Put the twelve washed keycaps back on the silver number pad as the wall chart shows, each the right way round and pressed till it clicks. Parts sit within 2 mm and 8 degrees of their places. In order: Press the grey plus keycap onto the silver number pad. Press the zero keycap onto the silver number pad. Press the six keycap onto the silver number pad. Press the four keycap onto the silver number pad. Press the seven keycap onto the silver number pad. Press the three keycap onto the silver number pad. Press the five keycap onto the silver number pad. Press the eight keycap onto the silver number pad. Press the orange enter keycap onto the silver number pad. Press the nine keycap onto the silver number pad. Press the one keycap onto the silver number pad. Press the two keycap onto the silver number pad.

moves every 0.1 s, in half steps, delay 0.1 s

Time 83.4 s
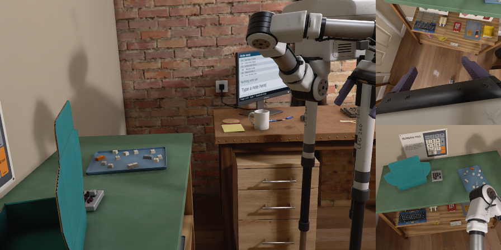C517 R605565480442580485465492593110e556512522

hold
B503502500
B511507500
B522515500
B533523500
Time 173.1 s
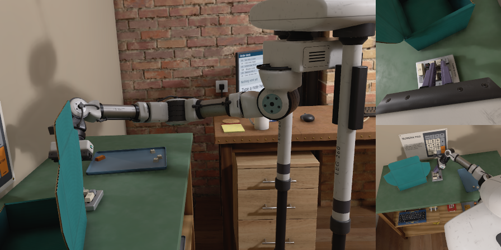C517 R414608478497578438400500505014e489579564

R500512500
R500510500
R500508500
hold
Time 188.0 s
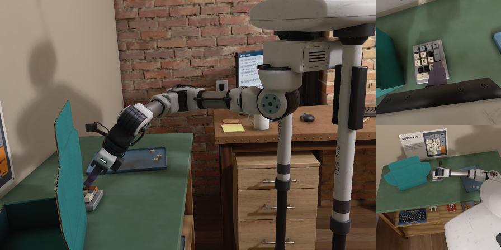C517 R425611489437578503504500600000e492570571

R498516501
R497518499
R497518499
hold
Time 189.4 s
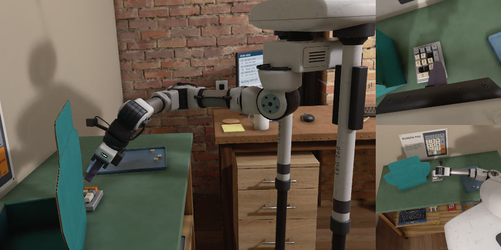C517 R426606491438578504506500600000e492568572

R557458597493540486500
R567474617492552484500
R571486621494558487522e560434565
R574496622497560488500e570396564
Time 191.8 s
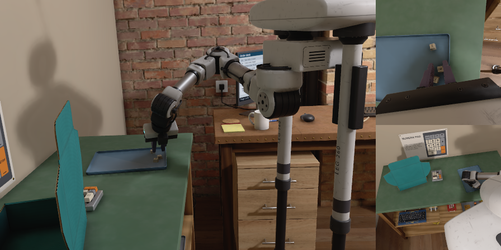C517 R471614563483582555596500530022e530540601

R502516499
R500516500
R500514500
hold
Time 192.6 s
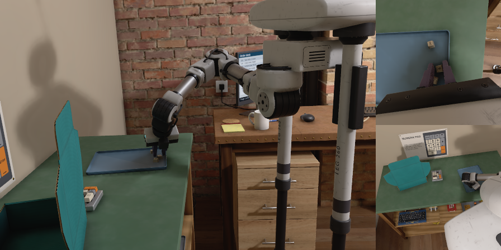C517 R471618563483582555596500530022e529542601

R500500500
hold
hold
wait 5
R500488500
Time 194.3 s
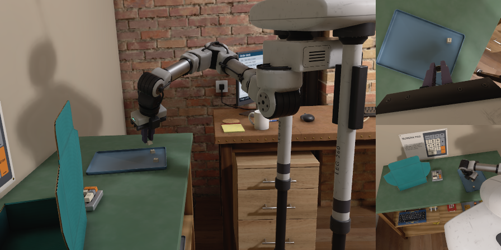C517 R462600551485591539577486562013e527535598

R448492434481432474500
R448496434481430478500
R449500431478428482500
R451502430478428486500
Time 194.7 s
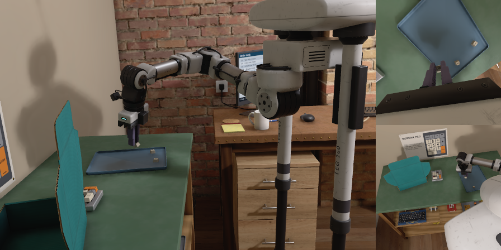C517 R451599538487597520536486592013e518539594

R451502430478428491500
R451502430477428493500
R454502431476428496500
R454502431476428500500
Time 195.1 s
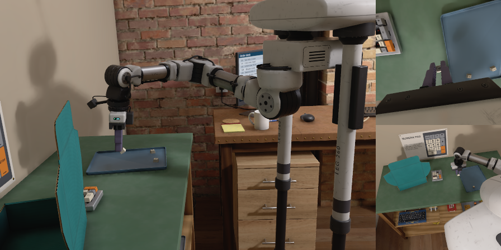C517 R441599524490599498486500599013e510547590

R456500432476428505500e463554473
R455498433476428509500
R456500432475430512500
R456502432475430517500
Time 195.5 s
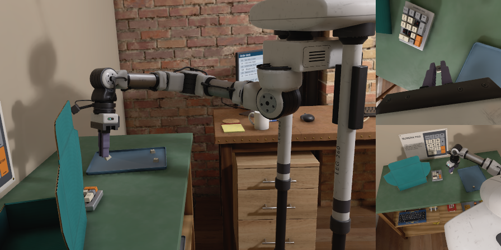C517 R432598510492597477440514579013e502557584

R457502434474432519500
R457504434474432524500
R458508436473434526500
R458514436474440528500
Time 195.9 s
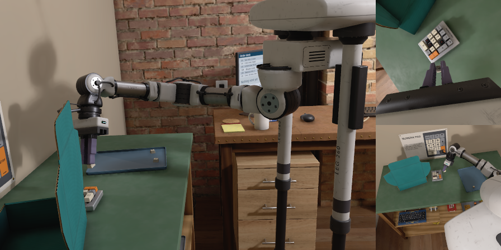C517 R423599497495590457409514539013e495566577

R459522438477450526500
R463532445483464519500
R470540457490478511500
R481534474495490507500
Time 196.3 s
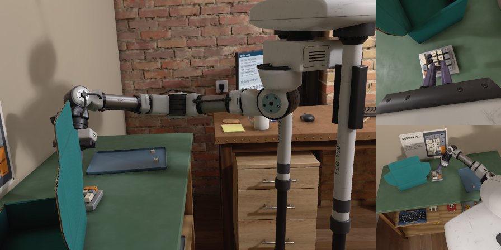C517 R415604485497583444400502508013e490575567

R492526488
hold
R500506500
hold
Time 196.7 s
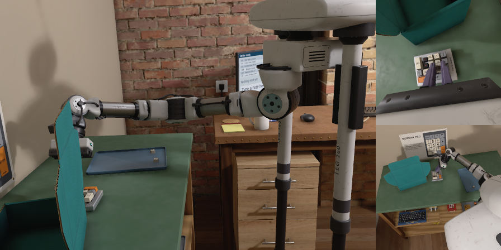C517 R413608483497582442400500505013e489578564

hold
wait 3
R503504501
R504508503
R504512503502498499500
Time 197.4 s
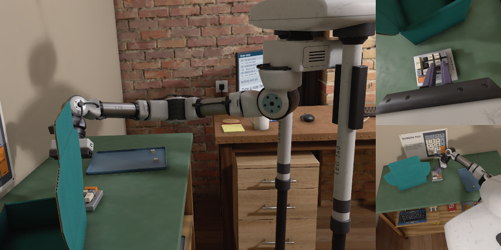C517 R414609483497582443400500505013e489578564

R501512502
R500510500
R500506500
hold
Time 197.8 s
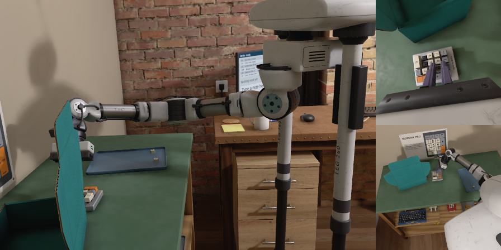C517 R414611483498582443400500504013e489579564

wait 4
R499502498498500501500
R501504497
R501506497
R500504500499500498510
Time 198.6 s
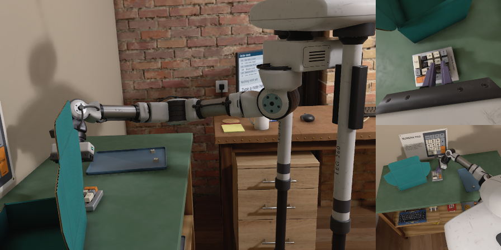C517 R414611483497582442400500504013e489580565

R500504500499500498505
hold
hold
hold
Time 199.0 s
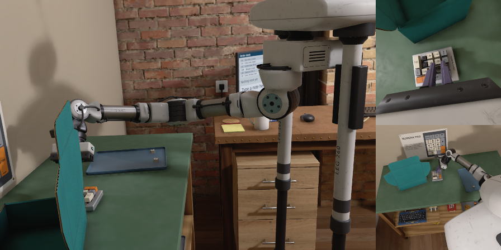C517 R414611483497581442400500504014e489580565

hold
hold
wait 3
R497500499
R496496500
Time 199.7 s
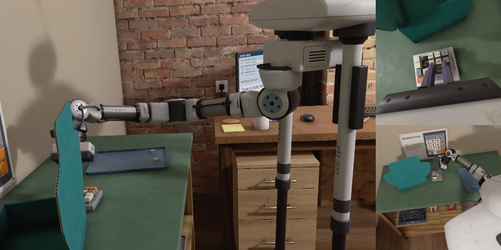C517 R414611483498581442400500504018e489580565

R497494499
hold
R500498500
hold
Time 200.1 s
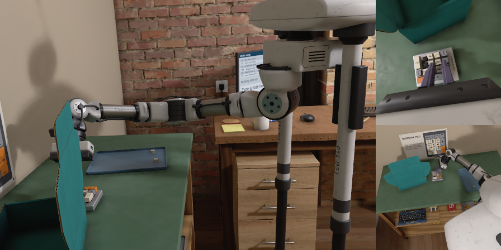C517 R414610483498581442400500504018e489579564

R500500500500500500482
hold
hold
hold
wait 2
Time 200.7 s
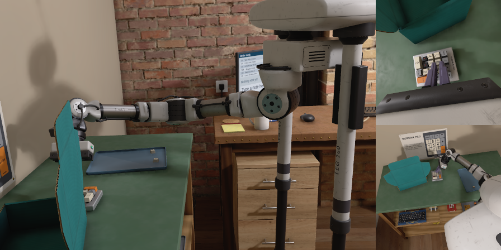C517 R414610483498581442400500504000e489579564

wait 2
R500504500
R500508500
R500514500
R499516498
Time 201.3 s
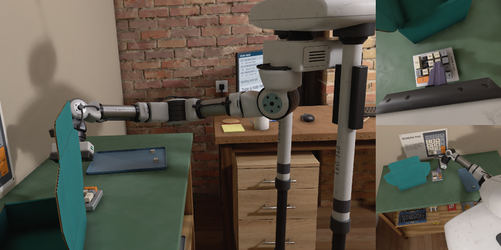C517 R414611483498581442400500504000e489579564

R499520498
hold
hold
hold
hold
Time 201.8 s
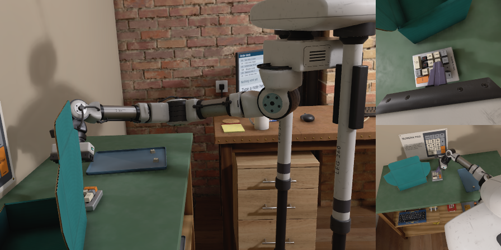C517 R414611483497581441400500504000e489580565

hold
R500510500
R500502500
R500490500
R502476504
R513456518503496501500
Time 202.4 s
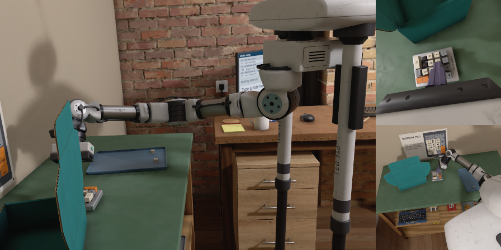C517 R414611483498581442400500504000e489579565

R532444538505488502500
R554446567509470505500
R574458591514450507500
R588476606515436504500
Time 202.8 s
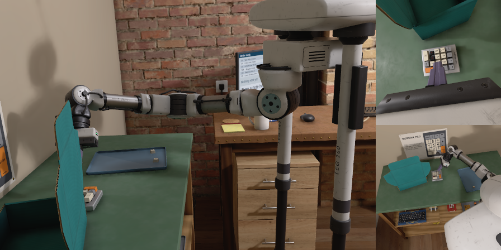C517 R420601490501584445400498495000e491574570

R593486611514430502522
R595496614511428499500e542472555
R593496615508428498500e549440561
R594498617505428496500
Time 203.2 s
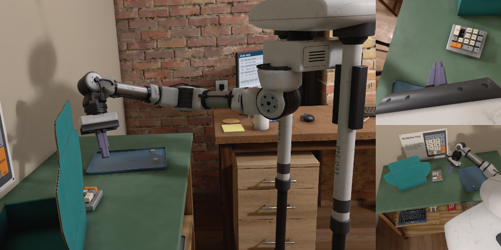C517 R438598511521589459413498452004e499570581

R591500616500428491500
R591508616496428487500
R587516613495430485500
R579530604493438486500e558346528
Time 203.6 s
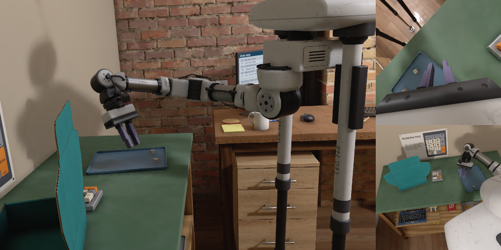C517 R456598534541588475446501416022e509566591

R566542588493448486500e545316507
R548556568494464487500e528382498
R526562541494480492500e507484501
R505550511
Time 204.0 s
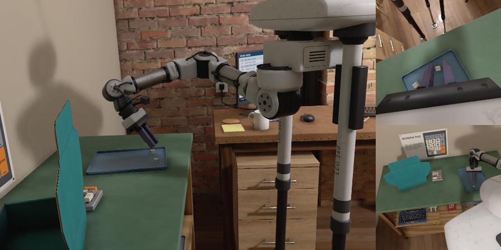C517 R470606552556582489479501402022e517542595

R501532502
R502514499
R500506500
hold
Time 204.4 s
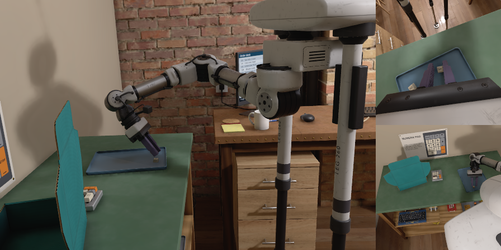C517 R471614553557581489482500402022e517546595

hold
hold
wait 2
R500506500
R499512498501500502500
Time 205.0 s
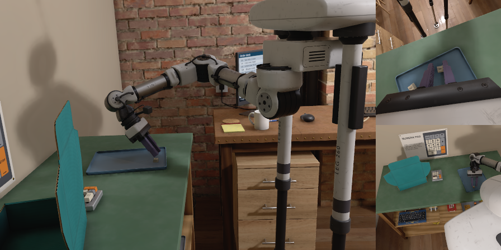C517 R471614553557582489482500402022e517546595

R497516499
R500516500
R500512500
R500508500
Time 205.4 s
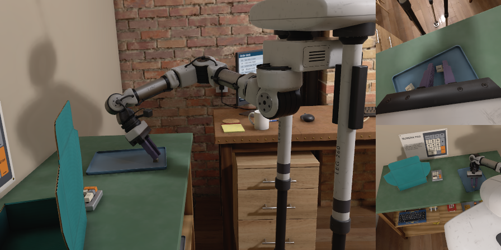C517 R471617553556582490482500402022e516548595

hold
hold
R500500500500500500478
hold
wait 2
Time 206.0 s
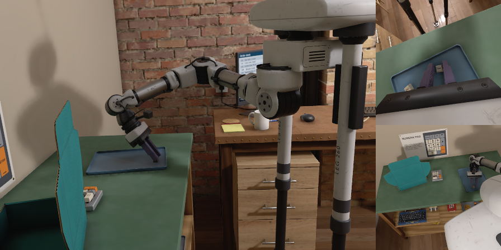C517 R471618553556582489482500402022e516548595

hold
hold
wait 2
R500488500
R499472498500502500500
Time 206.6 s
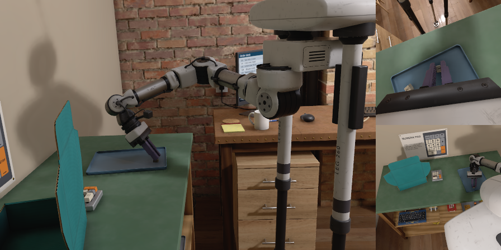C517 R471617553556582489482500402013e516548595

R494448487503506501500
R484430472504512503500
R467426440506528508500
R451434411509546514500e481452469
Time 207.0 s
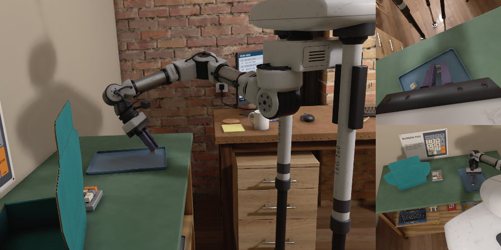C517 R468606549554583488476501403013e516543594

R437454386510560515500e474458464
R429472374507568514500e468468460
R425488372502570513500e464484462
R423498371498572510500e461504465
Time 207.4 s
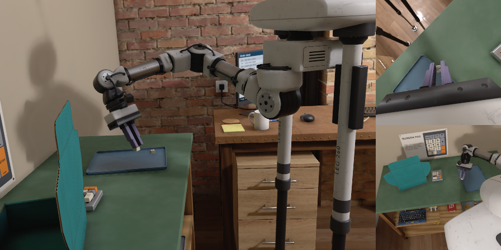C517 R456598527538589474438503421013e511535587

R423502371496572506500e459522469
R423502371493572503500e458518463
R421504372489572501500e462506458
R422508373486570498500e462502452
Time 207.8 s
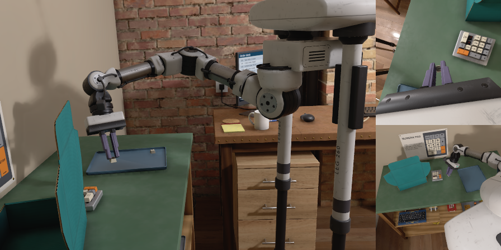C517 R440598501518589457409499459013e503537579

R426516382483564497500
R435526396483552497500
R450536419488536499500
R464542444493520499500
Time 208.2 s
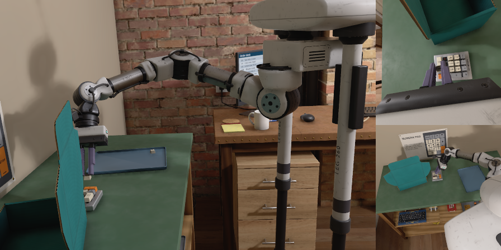C517 R426601479501583444400500499013e494539569

R479538470
R492532488
hold
R500506500
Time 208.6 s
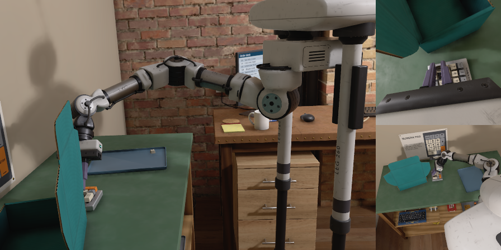C517 R423608473498582443400500504013e490543564

hold
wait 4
R501506502500502500500
R501512502
R501516502
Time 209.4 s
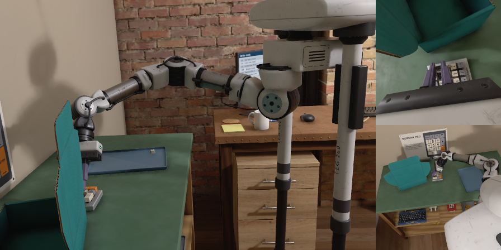C517 R423608473498582443400500505013e490543565

R500514500
R500510500
R500506500
hold
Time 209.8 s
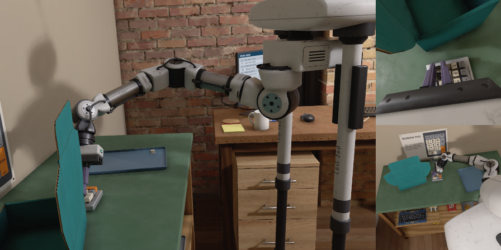C517 R423611473497582443400500505013e490545565

hold
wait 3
R502502499
R503504501
R501504502501500502500
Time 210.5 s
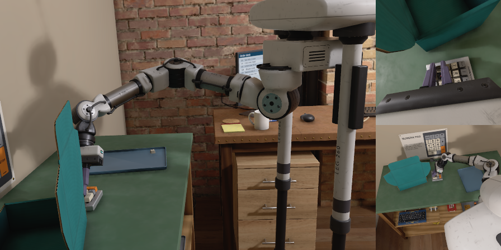C517 R423611473497582443400500505013e490545565

R500502500501500502510
R500500500500500500505
hold
hold
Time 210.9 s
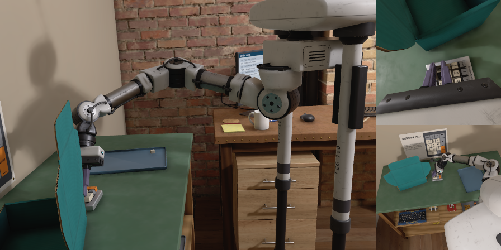C517 R423612473497582443400500505013e490545565

hold
R500502500
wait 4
R500496500
R500492500
hold
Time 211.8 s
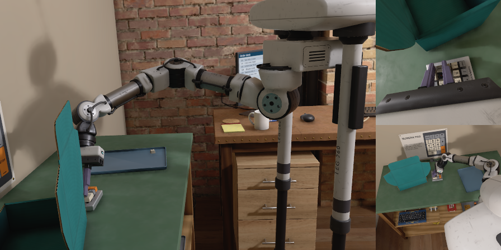C517 R423612473497582443400500505018e490545565

R502496499
hold
R500500500500500500482
hold
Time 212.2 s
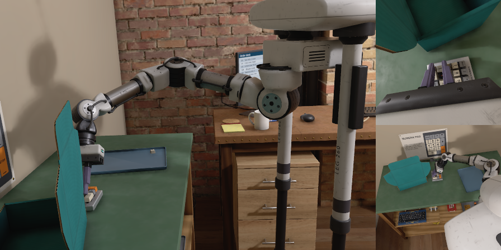C517 R423611473497582443400500505018e490544565

hold
hold
hold
hold
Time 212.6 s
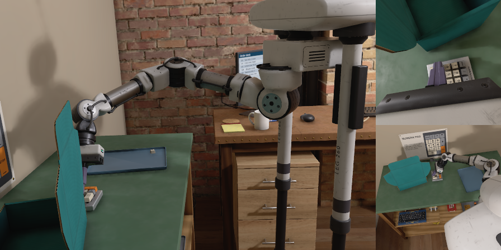C517 R423611473497582443400500505000e490544565

R500502500
R499508498
R499514498
R501516497
R500516500
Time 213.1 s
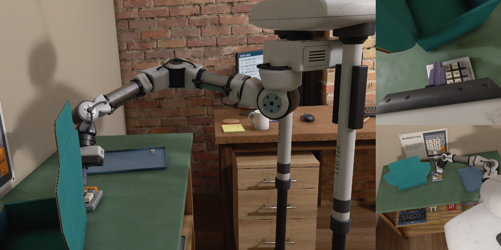C517 R423612473497582443400500505000e490545565

hold
R500514500
hold
hold
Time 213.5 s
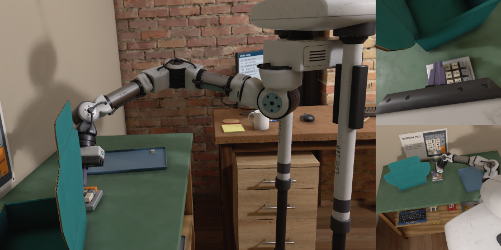C517 R423612473497582442400500505000e490545565

hold
R500508500
R501500502
R501490502
R501474506
R498452523
R495440549
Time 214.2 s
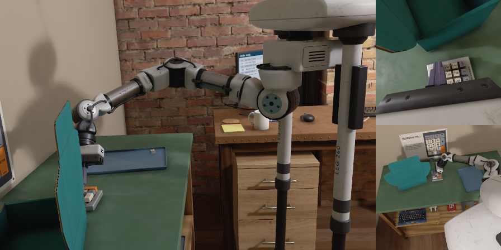C517 R423610474497582443400500505000e491544565

R490446587e533476542
R490460618
R488476637
R489488640
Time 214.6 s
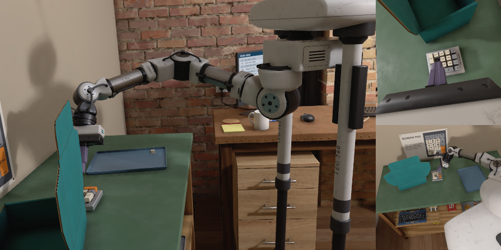C517 R422599489497582443400499505000e497540573

R494498640500502500500
R505502640502508499500e550502554
R518500640507528497500e571474557
R529500630511544495500e584456555
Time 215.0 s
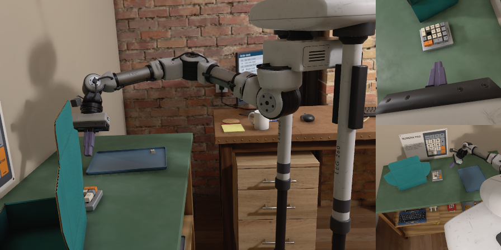C517 R421598517495582443400500507000e506542585

R525500585510534497500e562490546
R512502534505514497500e526538532
Re499572521
Re492584515
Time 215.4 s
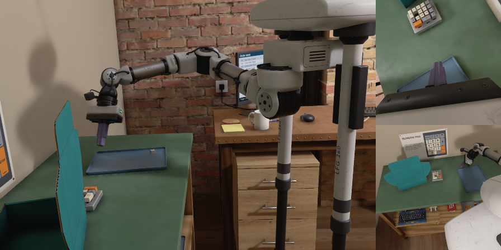C517 R426598535486585450404500528000e518541594

R500500500500500500500e492584511
R500502500e495584507
Re489586501
hold
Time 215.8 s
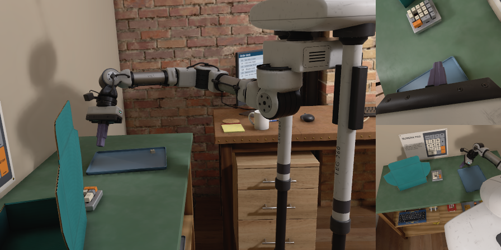C517 R425598535486585450404501528000e516557597

hold
R502500499
R503502501500500500522
R521502534502520499500
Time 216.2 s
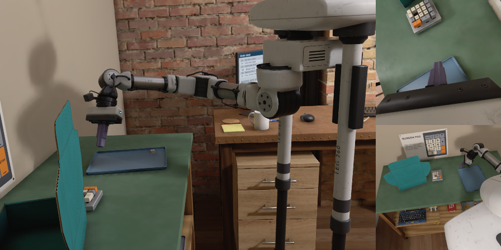C517 R425598535486585450404501528000e515564596

R548502581506546499500
R573500611506564499500
R588498611504568503500
R596504603500568504500
